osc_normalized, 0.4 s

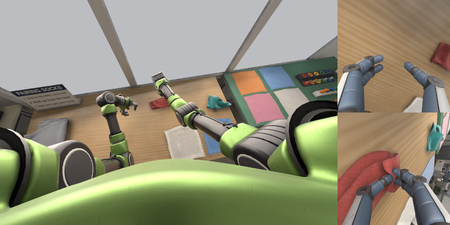R 574 -78 840, -25 -65 -72, -25 -67 70, 0, tips 0 -9 145, 12 5 148, -12 6 147. L 462 243 901, 0 1 -100, 45 -89 -1, 45, tips 0 32 145, 12 -31 146, -12 -31 146. Base. Head -5 66. Camera 93 -4 1653, 40 -4 -91, -9 -100 0

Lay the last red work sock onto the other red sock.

[0.013, 0.027, -0.012, 0.159, -0.068, 0.014, 1.00, 0.000, -0.010, 0.003, 0.000, 0.013, 0.004, 0.000, 0.010, 0.004, 0.000, 0.000, 0.000, 0.000, 0.000, 0.000, 0.27, 0.000, 0.000, 0.000, 0.000, 0.000, 0.000, 0.000, 0.000, 0.000, 0.000, 0.000, 0.000, 0.000, 0.000]
